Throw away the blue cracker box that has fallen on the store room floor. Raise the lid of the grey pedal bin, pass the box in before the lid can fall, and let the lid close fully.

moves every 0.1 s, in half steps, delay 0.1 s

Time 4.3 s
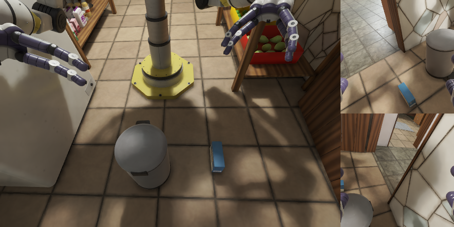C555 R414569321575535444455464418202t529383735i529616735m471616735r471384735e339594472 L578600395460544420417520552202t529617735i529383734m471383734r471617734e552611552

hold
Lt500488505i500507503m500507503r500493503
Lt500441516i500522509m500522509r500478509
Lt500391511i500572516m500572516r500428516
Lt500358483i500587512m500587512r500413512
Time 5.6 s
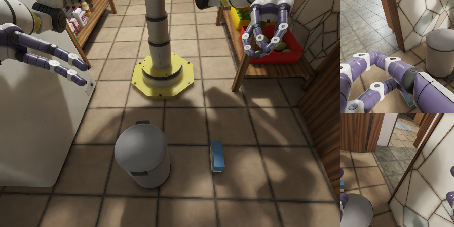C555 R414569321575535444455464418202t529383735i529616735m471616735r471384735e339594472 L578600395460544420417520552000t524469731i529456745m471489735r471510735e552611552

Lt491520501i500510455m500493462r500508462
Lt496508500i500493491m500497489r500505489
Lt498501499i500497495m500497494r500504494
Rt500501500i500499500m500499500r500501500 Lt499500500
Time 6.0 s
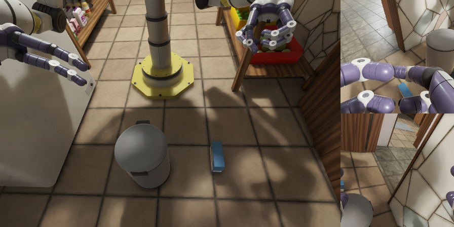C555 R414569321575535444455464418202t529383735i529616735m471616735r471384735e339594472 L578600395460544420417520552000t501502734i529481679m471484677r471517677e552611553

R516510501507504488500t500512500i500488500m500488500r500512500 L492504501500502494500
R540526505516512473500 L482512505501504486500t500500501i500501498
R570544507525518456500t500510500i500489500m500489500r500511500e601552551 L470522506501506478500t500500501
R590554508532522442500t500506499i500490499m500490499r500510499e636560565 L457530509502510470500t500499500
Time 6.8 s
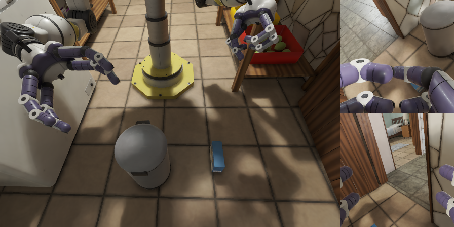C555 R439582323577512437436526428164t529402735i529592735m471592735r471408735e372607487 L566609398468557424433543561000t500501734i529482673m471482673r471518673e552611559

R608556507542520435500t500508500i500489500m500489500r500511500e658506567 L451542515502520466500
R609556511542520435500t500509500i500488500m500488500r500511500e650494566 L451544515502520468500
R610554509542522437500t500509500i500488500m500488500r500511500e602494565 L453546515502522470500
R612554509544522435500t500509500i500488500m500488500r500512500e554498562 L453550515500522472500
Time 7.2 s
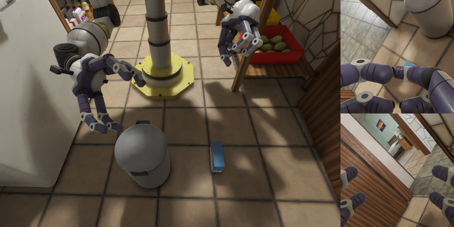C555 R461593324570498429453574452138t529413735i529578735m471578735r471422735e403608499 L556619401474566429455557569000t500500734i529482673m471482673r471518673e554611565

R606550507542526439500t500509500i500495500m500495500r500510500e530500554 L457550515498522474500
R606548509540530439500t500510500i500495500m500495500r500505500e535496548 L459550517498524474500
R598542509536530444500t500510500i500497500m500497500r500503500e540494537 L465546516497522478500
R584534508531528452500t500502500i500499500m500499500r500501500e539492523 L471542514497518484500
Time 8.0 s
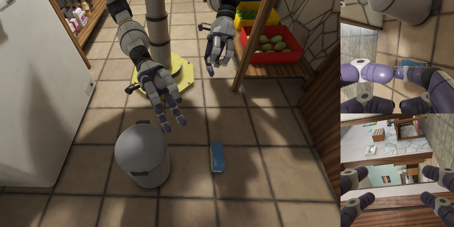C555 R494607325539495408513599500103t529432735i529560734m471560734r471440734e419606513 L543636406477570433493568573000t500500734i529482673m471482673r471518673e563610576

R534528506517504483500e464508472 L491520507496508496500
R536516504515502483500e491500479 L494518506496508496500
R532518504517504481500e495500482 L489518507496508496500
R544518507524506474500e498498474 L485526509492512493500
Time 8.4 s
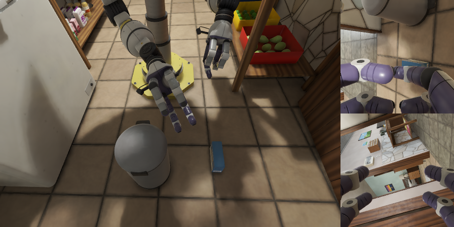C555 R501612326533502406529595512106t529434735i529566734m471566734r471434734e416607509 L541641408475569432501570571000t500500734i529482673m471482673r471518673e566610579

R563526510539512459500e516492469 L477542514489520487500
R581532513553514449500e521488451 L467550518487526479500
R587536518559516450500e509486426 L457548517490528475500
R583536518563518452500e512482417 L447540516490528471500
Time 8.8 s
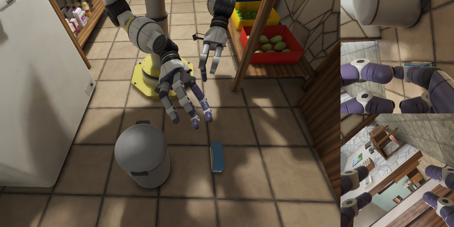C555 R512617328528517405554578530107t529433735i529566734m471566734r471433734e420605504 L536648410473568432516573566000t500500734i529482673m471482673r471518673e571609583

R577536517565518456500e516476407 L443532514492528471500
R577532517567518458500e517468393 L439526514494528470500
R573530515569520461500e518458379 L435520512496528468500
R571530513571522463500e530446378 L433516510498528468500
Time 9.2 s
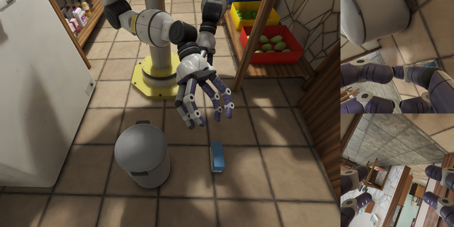C555 R530627333525551418583532545107t529433735i529566734m471566734r471433734e425601487 L523656413475570433548569554000t500500734i529482673m471482673r471518673e574608583

R571530513573524465500e540436378 L431510507500528466500
R569530513572524469500e541424372 L431504505502528468500
R567530513574526473500e545410373 L429502507504528468500
R561528510572526477500e552400381 L438498504506524472500
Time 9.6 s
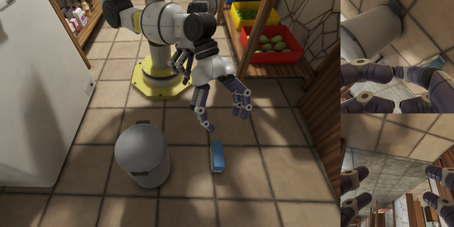C555 R545636338528578443594489531107t529433735i529566734m471566734r471433734e432589465 L509658415481575437573554542000t500500734i529482673m471482673r471518673e572610577

R556522508569524481500e565394402 L446496502506520476500
R550520507563522484500e564390414 L456496501505516480500
R543516511553518488500e550394419 L466498500505514486500
R532512506539514493500e533406430 L474498500505510490500
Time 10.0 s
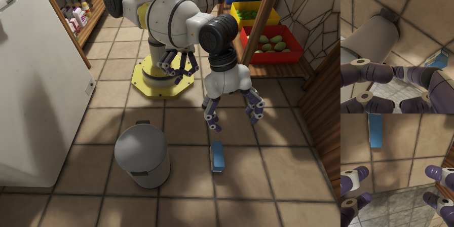C555 R557643342531592477595469503107t529433735i529566734m471566734r471433734e445569445 L499658416487580441586539532000t500500734i529482673m471482673r471518673e568611567

R514504501522506495500e515442457 L488498501502506496500
Re503478482 L496500500
R498498498 L500500500
hold
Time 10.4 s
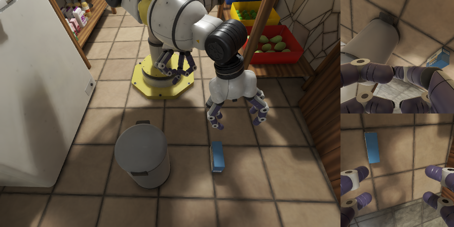C555 R560644343532594488594467494107t529433735i529566734m471566734r471433734e449556436 L496658416487581442589535529000t500500734i529482673m471482673r471518673e567611564

hold
L500500500
R500502498 L500502500
R500508498e500508500 L500508500e504508494
R500516500e500518500 L500516500e509516493
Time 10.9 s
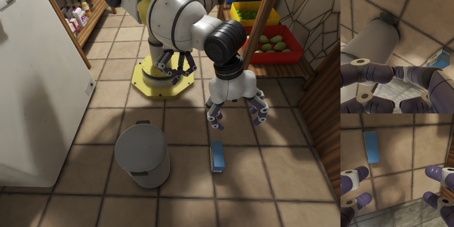C555 R560644343532594488594467494107t529433735i529566734m471566734r471433734e449556436 L496658416487581442589536529000t500500734i529482673m471482673r471518673e567611563

R500526502e498530502 L500526500e509526493
R500532500e498538502 L500532500e506532494
R500540500e500544502 L500542500e506540494
R500548500e500548502 L500548500e508544495
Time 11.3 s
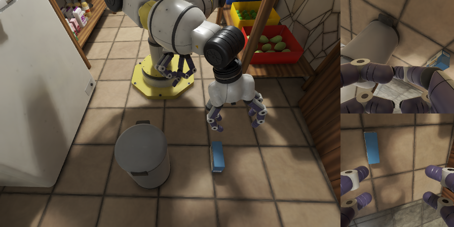C555 R560649343532594488594467494107t529433735i529566734m471566734r471433734e449561436 L496663416487581443589535529000t500500734i529482673m471482673r471518673e569615562

R500554500e500548502 L500552500500500500500e508544497
R500554500e500546500 L500552500e506544496
R500550500e500546500 L500550500e504542498
R500546500e500548502 L500546502e504542498
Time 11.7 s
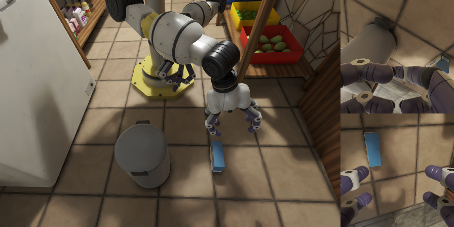C555 R560660343532594489594467494107t529433735i529566734m471566734r471433734e449570436 L496674416487581443589535530000t500500734i529482673m471482673r471518673e570624562

R500544500e498548502 L500542502e504542498
R500542500e498550500 L500542500e502544496
R500544500e498550500 L500544500e502544496
R500544500e500550500 L498544502e502544498
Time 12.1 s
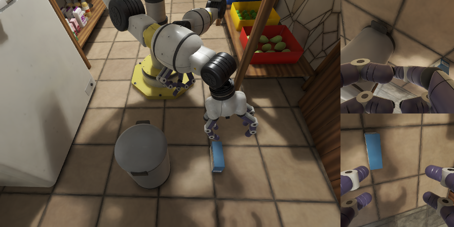C555 R560669343532594488594467494107t529433735i529566734m471566734r471433734e449580436 L496683416487581443589535530000t500500734i529482673m471482673r471518673e571633561

R500544500e498550500 L500544502e502544498
R500546500500502500500e498550500 L500546500e502544498
R500546500e498550500 L500546500e502544496
R500544500e498550500 L500542500e502544498
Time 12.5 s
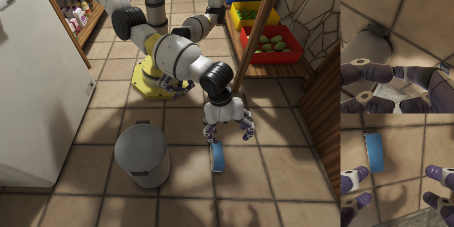C555 R560678343532594488594467494107t529433735i529566734m471566734r471433734e449590436 L496692416487581443589535530000t500500734i529482673m471482673r471518673e572642561

R500544500e498550500 L500542500e502544498
R500546500e498552500 L500544500502500500500e502544498
R500544502e498552500 L500544500e502544498
R500538500e498550498 L500540500e502542498
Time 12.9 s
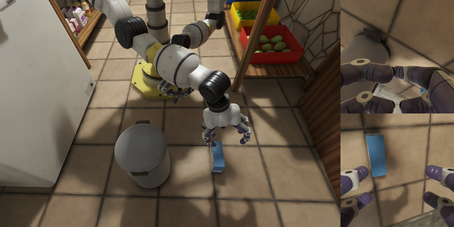C555 R560686343532594488594467493107t529433735i529566734m471566734r471433734e449601436 L496700416487581443589535530000t500500734i529482673m471482673r471518673e572651561

R500542500e498550498 L500542502e502542500
R500548500e498550498 L500546502e502544502
R500544502e498552498 L500542502e502544502
R500542502e498552498 L500542500e502542500
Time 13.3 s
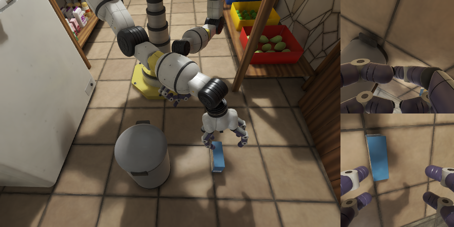C555 R559697343532594488594467493107t529433735i529566734m471566734r471433734e448611435 L496710416487581443589535530000t500500734i529482673m471482673r471518673e572660560

R500540500e498550498 L500540500e502542498
R500542500e500550498 L500542498e502542500
R500540500e500550498 L500540498e502542500
R500542502e498550498 L500540500e502542500
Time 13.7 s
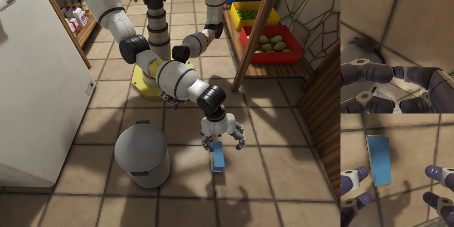C555 R559704343532594488594467493107t529433735i529566734m471566734r471433734e448622435 L496718417487581443589535530000t500500734i529482673m471482673r471518673e573669560

R500540500e498550496 L500538500e502542500
R500540500e498550496 L500540500e502542500
R500540500e500550496 L500540500e502542500
R500540500e500552496 L500540500e502542500
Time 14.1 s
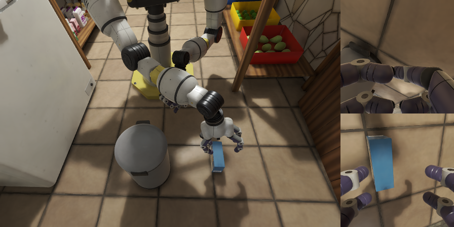C555 R559713343532594488594467493107t529433735i529566734m471566734r471433734e447632435 L496727416487581443589535530000t500500734i529482673m471482673r471518673e573677560

R500540500e498554496 L500542500e502544500
R500538498e498552496 L500536498e502542500
R502530498e498552494 L500530498e502542498
R502520498e498544494 L500522498498500500500e502538498
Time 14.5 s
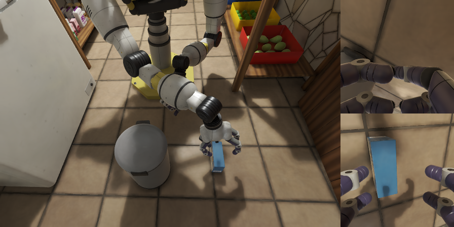C555 R559721343532594488594467493107t529433735i529566734m471566734r471433734e447643434 L496735416487581443589535530000t500500734i529482673m471482673r471518673e573686560

R500510498e498528494 L502514498e502524498
hold
R500498498 L500500498
hold
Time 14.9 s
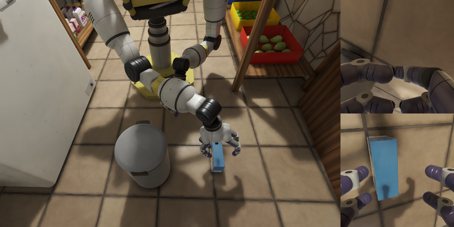C555 R560723343532594488594467493107t529433735i529566734m471566734r471433734e446650433 L496738416487581443589535529000t500500734i529482673m471482673r471518673e574691559

hold
L500502500
R500504500t500505500i500495500m500495500r500505500
R500518500t500512500i500488500m500488500r500512500
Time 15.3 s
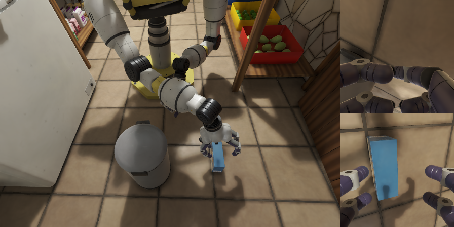C555 R560723343532594488594467493107t529433735i529566734m471566734r471433734e446649433 L496738416487581443589535529000t500500734i529482673m471482673r471518673e573691559

R500536500500498500500t500512500i500488500m500488500r500512500
R500548502t500505500i500496500m500496500r500504500
R498550502t500508499i500489499m500489499r500511499
R500550502t500504500i500497500m500497500r500503500
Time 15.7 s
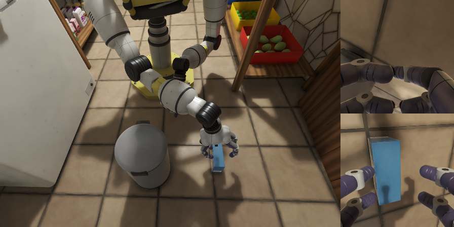C555 R560730343532594489594467494085t529445735i529556734m471556734r471444734e447649433 L496738416487581443589535530000t500500734i529482673m471482673r471518673e573691559

R500552500t500509498i500488498m500488498r500512498
R500552500t500500501i500501501m500501501r500500501
R500550500
R502546502
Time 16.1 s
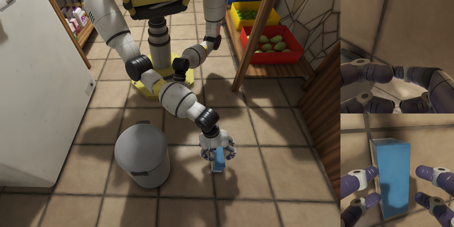C555 R559739343532594489594467494071t529451734i529548733m471548733r471452733e448648433 L496738416487581443589535530000t500500734i529482673m471482673r471518673e573691559

R502540500
R500524500
Rt500501499
hold
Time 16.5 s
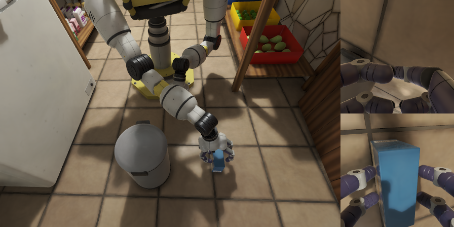C555 R560748343532594489594467494078t529448735i529551735m471551735r471449735e450647433 L496738416487581443589535530000t500500734i529482673m471482673r471518673e573691559

hold
Ri500495500m500495500r500505500
hold
Ri500495500m500495500r500501500
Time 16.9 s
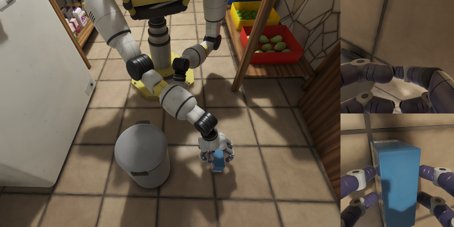C555 R560748343532594488594467494077t529448735i529551735m471550735r471449735e449647434 L496738416487581443589535529000t500500734i529482673m471482673r471518673e573691559

Ri500495500m500495500
Ri500495500m500495500
Ri500495500m500495500
Ri500495500m500495500
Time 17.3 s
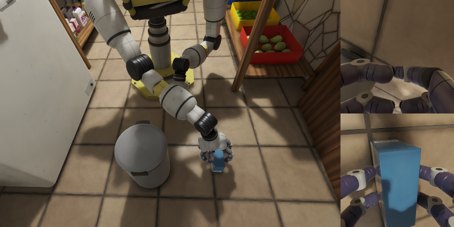C555 R560748343532594488594467494070t529448734i529544735m471544735r471450735e449648434 L496738416487581443589535529000t500500734i529482673m471482673r471518673e573691559

Ri500495500m500495500
Ri500495500m500495500
Ri500495500m500495500
Ri500495500m500500499
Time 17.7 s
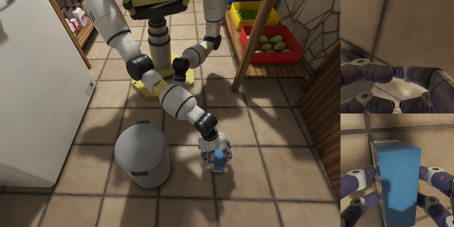C555 R560748343532594488594467494064t529448734i529538735m471539735r471450735e449648434 L496738416487581443589535529000t500500734i529482673m471482673r471518673e573691559

Ri500495500
Rt500506499i500492497m500490497r500510498
Rt500513497i500482494m500479494r500520495
Rt500520495i500473490m500470491r500530492
Ri500475491m500473491
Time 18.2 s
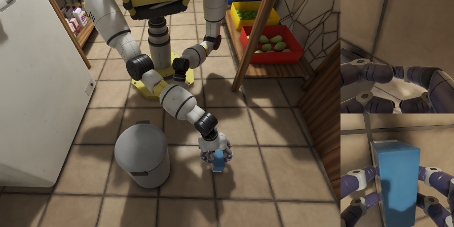C555 R560748343532594488594467494060t529448734i529534734m471537734r471451735e449647434 L496738416487581443589535529000t500500734i529482673m471482673r471518673e573691559

Rt500519496m500474492
Ri500477492m500475492
hold
R500498500
R496478504
R489454509
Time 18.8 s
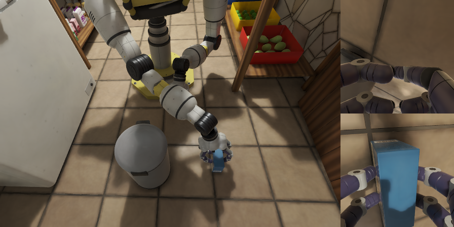C555 R560748343532594488594467494057t529450734i529532733m471535733r471452734e449647434 L496738416487581443589535529000t500500734i529482673m471482673r471518673e573691559

R483426515500502498500
R481410521500504498500
R472400524502506498500
R470396526504506500500
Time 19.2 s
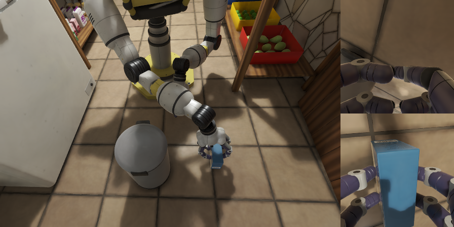C555 R556735346533594487594466493057t530450734i529532733m471534733r471452734e442656438 L496738416487581443589536529000t500500734i529482673m471482673r471518673e574691559

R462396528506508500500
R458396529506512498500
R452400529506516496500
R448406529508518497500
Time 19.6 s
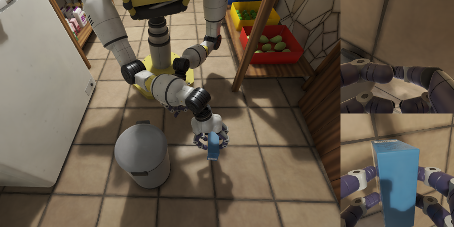C555 R548714352534593485592464486057t530450734i529532733m471534733r471452734e436663442 L496738416486581443589536529000t500500734i529482673m471482673r471518673e574691559

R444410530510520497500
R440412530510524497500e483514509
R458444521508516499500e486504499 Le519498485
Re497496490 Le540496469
